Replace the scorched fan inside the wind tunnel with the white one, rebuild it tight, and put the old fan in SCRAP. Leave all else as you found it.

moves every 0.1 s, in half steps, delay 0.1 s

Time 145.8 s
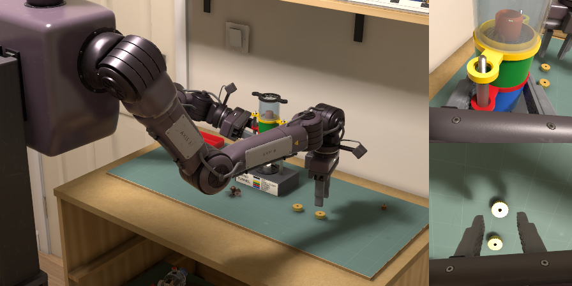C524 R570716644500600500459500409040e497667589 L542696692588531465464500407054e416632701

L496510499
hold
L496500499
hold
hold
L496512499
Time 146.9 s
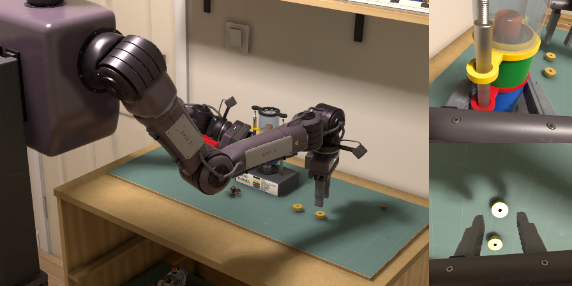C524 R570716644500600500459500409040e497667589 L542706692588531465463500407054e419639695

R496496499 L496512499
L496512499
L496512499
L494512498
L497508497
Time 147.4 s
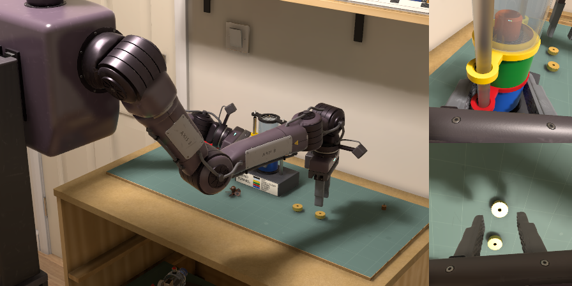C524 R570716644500600500459500409040e497667589 L542711692588531465464500407054e421643691

L496504499
L496504499
hold
hold
R498512499
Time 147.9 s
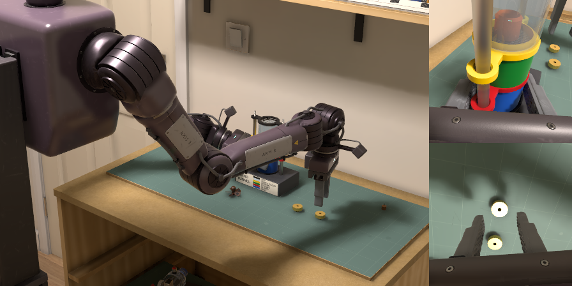C524 R570716644500600500459500409040e497667589 L542712692588531465464500407054e422644689

R498528499
R498534499
R497532501
R497530501
R498526499
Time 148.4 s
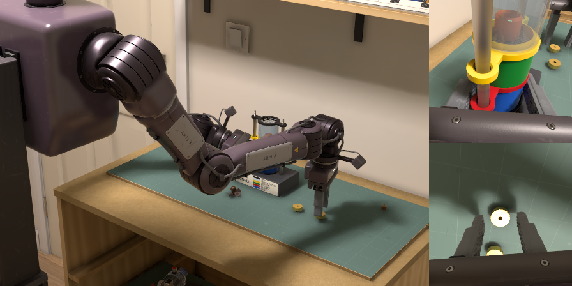C524 R570725644500600500459500409040e497667589 L542712692588531465464500407054e422644690

R498514499
hold
R496498499
hold
hold
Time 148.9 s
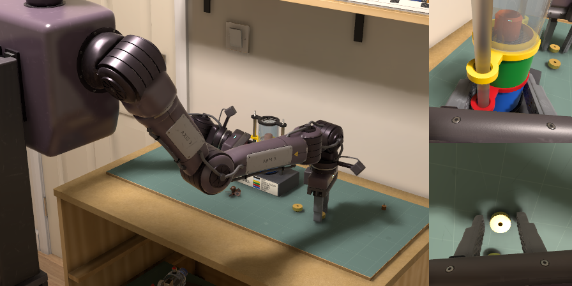C524 R570727644500600500459500409040e497667589 L542712692588531465464500407054e422644690

R498498499
R498498499500500500475
hold
hold
hold
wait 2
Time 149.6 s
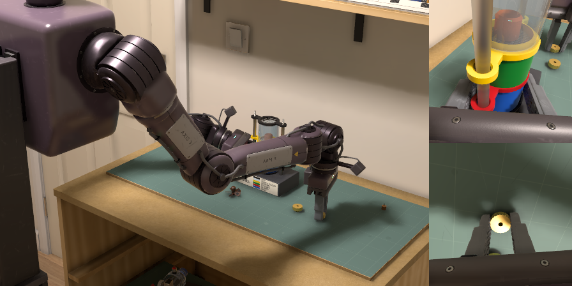C524 R570727644500600500459500409023e497667589 L542712692588531465464500407054e422644690

R498488499
R498472499
R497460501
R495456502500498500500
R494450513501490498500
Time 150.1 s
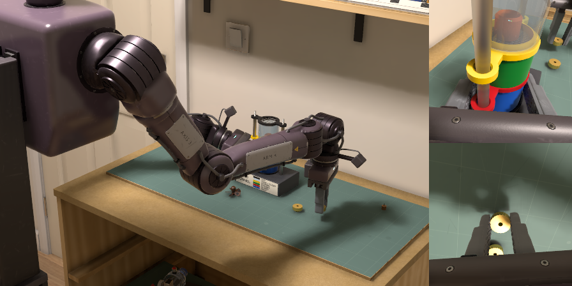C524 R570721644500600500459500409023e497667589 L542712692588531465464500407054e422644689

R490440524502480494500
R487428538505470493500
R484418547505462491500
R482410551506460489500
R480408550505460491500
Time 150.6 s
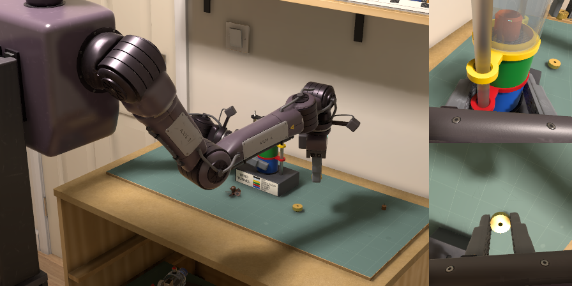C524 R567702654506600504484505401023e496666593 L542712692588531465464500407054e422644689

R482408551505458491500
R482410553506458489500
R475418555505454491500
R466434556502446494500
R459454558497440497500
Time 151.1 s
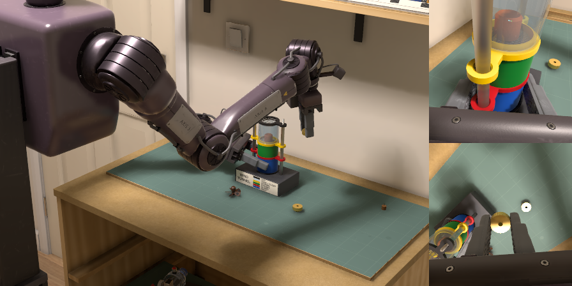C524 R561678669511599513527509404023e495660603 L542712692588531465464500407054e422644689

R451480557492436499500
R446496553491434501500
R444500552491434501500
R446498551491434501500
R447498549491434501500e503466527
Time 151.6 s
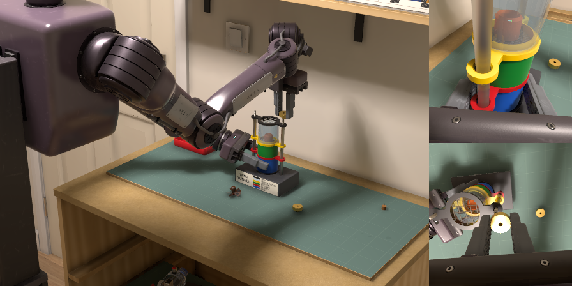C524 R546674686503600509583502444023e492650617 L542712692588531465464500407054e422644690

R446500551491434501500e505460529
R447500549489436500500e513444534
R450498546491440501500e520432534
R460498537494450500500e525432526
R473498522496468501500e522448516
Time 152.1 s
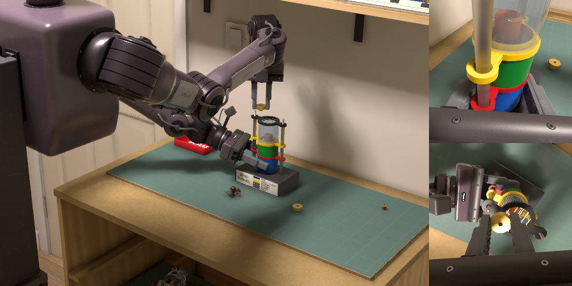C524 R534675698500600501600500495023e493639624 L542712692588531465464500407054e422644690

R488498504e515472505
R498498495500498500500 L496498499500498500500
hold
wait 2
R495498496
R494496494
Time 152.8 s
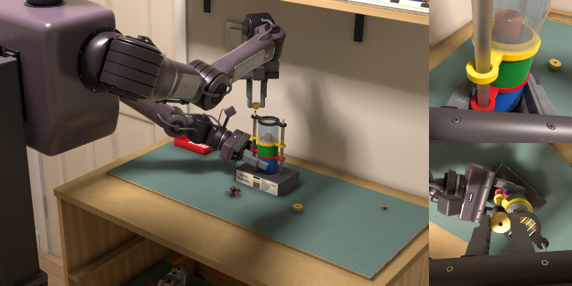C524 R532675701500600499600500505023e495633626 L542712692589531466464500407054e421644690

hold
hold
hold
R497500497
R497504497
R497506497e515486499
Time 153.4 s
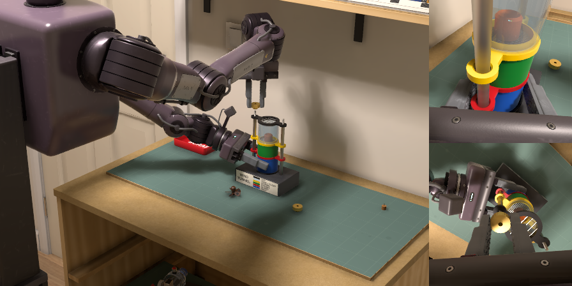C524 R531675700500600500600500505023e495634626 L542712692589531466464500407054e421644690

R496508494e515484499
R498506495e515486499
R497506497e513488498
Re511490498
hold
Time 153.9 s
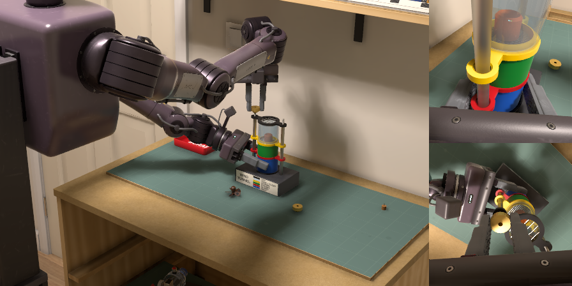C524 R531677700500600499600500505023e496632625 L542712692589531466464500407054e421644690

hold
R497502497
R498506495e513488498
R497508497e516486497
R497506497500506500500e513486498
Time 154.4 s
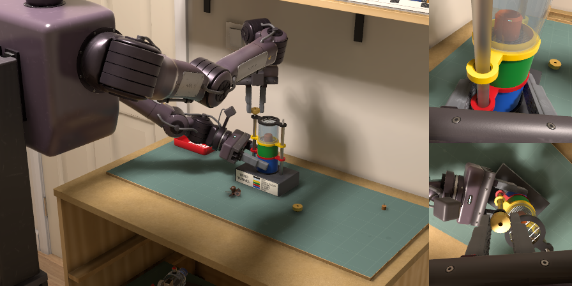C524 R531679700500600499600500505023e497632625 L542712692589531466464500407054e421644690

R497502497502540501500e515482499
R497500497502578501500e515480499
R497500497500598500500
R497500497500606500500
R497500497500608500500
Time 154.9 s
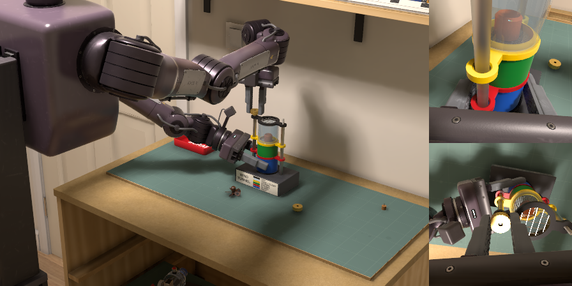C524 R531679700500600500585500447023e499630625 L542712692589531466464500407054e421644690

R497500497500606500500
R497500497500608500500
R496500499500608500490
R496500499500606500500
R496500499500606500500
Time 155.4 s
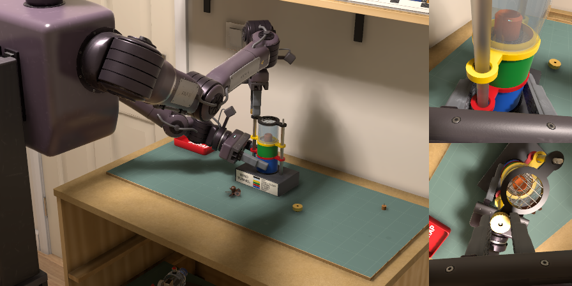C524 R531679700500600500488500401023e492641623 L542712692589531466464500407054e421644690

R496500499500606500500
R496500499500598500510
R496500499500566500500
R496500499500522500500
R496500499500466500500
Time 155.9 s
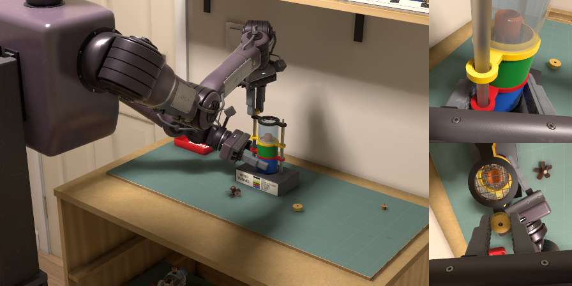C524 R531679700500600500426500432023e491644622 L542712692589531466464500407054e421644690

R496500499500422500500
R498498499500400500500
R499498497500394500500
R497498497500394500500
R497498497500394500500
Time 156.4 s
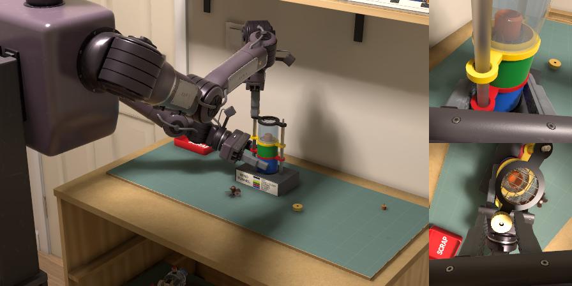C524 R531680700500600500498500400033e492641623 L542712692589531466464500407054e421644690

R499498497500396500500e521468507
R499498496500396500500
R498498495500394500500
R498496495500394500500
R498498495499396502500
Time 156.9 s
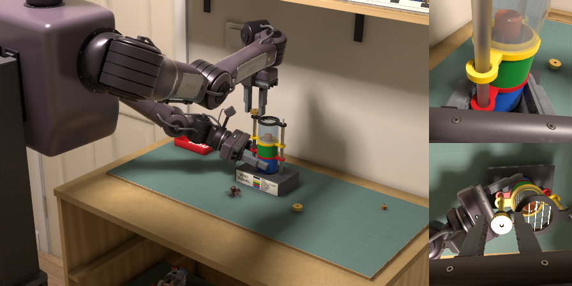C524 R531680701500600500584500446033e497633625 L542712692589531466464500407054e421644690

R498498495499402502482
R498496493502434501500
R496496494502478501500
R495498496500534500500e494514498
R497498497500578500500
